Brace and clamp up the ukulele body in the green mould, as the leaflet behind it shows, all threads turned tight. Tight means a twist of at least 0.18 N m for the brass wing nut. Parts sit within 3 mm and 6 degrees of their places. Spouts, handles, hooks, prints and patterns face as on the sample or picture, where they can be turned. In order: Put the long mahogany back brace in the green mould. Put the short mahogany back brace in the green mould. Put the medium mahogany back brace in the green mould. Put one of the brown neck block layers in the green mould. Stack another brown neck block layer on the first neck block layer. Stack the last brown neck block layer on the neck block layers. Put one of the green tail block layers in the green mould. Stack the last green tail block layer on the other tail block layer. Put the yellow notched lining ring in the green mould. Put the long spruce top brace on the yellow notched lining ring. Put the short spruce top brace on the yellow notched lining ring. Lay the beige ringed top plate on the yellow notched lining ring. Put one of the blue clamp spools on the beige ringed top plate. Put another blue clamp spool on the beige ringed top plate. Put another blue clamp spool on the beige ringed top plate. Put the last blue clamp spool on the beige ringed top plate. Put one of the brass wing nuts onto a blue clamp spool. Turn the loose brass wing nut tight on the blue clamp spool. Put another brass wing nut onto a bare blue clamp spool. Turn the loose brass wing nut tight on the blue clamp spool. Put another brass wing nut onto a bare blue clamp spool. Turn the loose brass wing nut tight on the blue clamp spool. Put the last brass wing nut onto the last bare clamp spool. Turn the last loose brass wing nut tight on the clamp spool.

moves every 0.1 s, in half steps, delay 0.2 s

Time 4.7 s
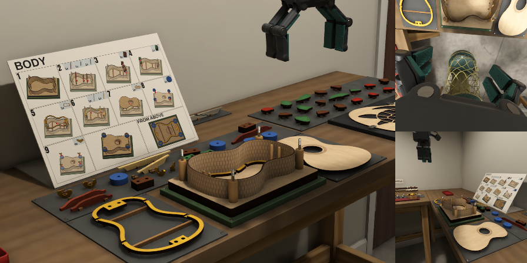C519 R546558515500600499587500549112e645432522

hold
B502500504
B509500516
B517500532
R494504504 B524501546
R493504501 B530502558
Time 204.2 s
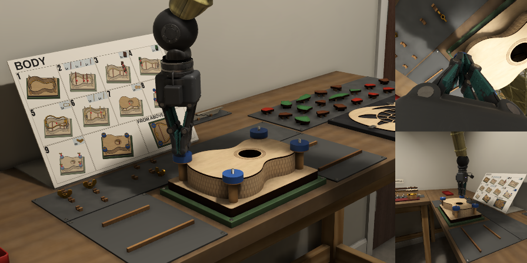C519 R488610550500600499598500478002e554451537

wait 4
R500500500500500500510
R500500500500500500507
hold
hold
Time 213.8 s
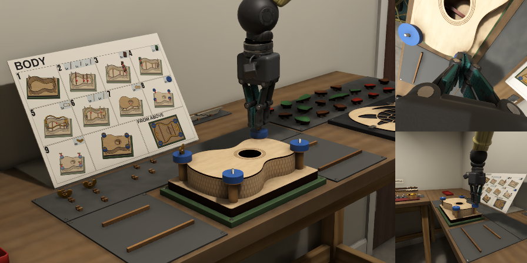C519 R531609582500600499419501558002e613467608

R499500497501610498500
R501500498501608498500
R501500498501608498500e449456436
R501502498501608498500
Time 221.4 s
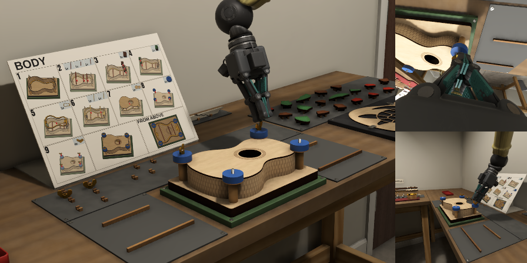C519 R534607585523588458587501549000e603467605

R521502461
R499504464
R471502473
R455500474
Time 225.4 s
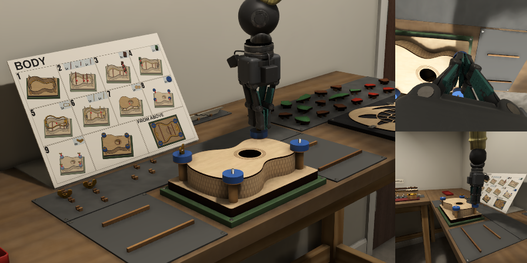C519 R531609582500600499589500547002e589446576

R499498497499608497500
R501498498499604497500
R502498496501600498500
R502500496501590498500
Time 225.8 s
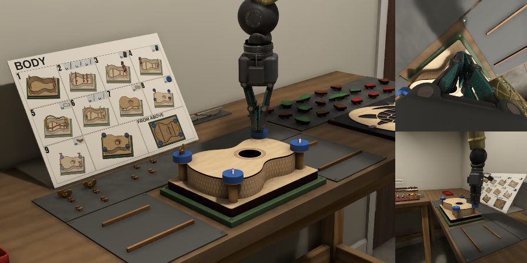C519 R531609582500600499595500470002e581443565

R502500496501578498500
R504500495499564497500
R504500495499548497500
R504500495499528497500e492500485
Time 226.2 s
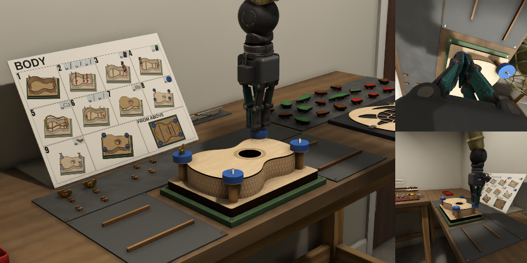C519 R531609583499600499560500420002e574442554

hold
R505500494499504497500
hold
R501498498500500500500
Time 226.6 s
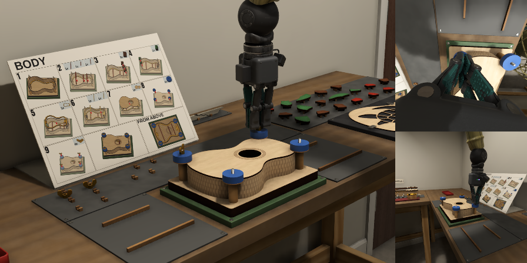C519 R530609583499600499547500411002e572442551

hold
hold
hold
R501498498500500500510
R501498498500500500507
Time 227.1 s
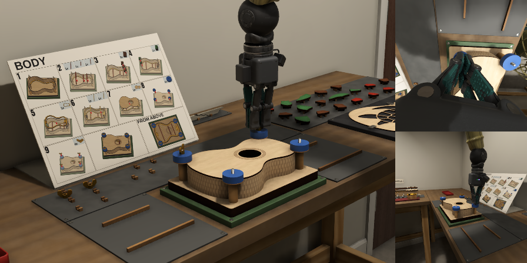C519 R530609583499600500547500412002e572442551

hold
hold
hold
R501488498499502497500
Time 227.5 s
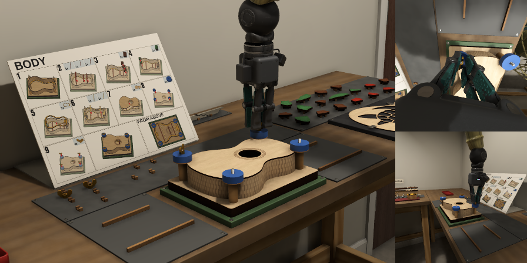C519 R531609582499600500547500412013e572442551

R500474496499502497513
R479464488500484500500
R452462479502460501500
R427474476502444501500
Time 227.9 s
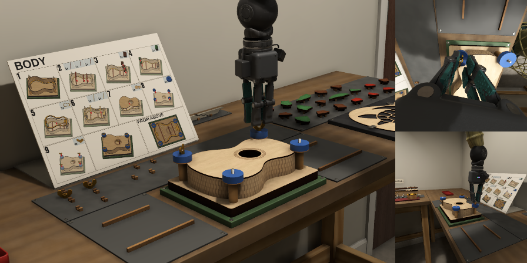C519 R530606582500600499547499412025e573441549

R416492471500436500500
R410506470500432500500e477526525
R412510471499432502500e475530530
R414510472499432502500e471534528
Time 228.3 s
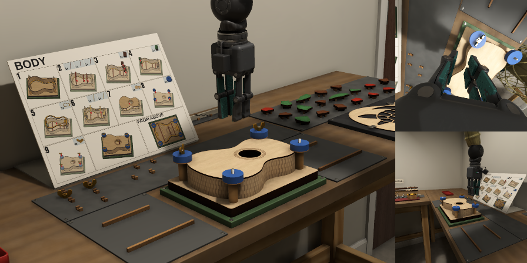C519 R514601576500600500580500439026e572441547

R413512470499432502500e467536527
R411514469499432502500e467540528
R413516470499434502500e466544530
R414518472501434503500e464548529
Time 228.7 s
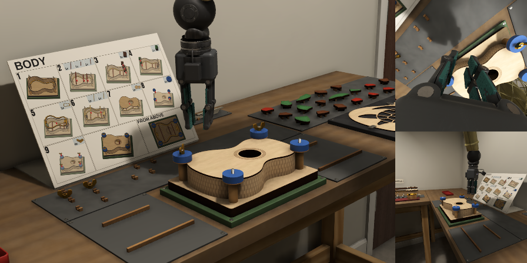C519 R495604570500600499599500487026e565448552

R414518472501432503500e464552529
R413518470499432502500e461556530
R411518469499432502500e460560528
R412520471501432503500e458564524
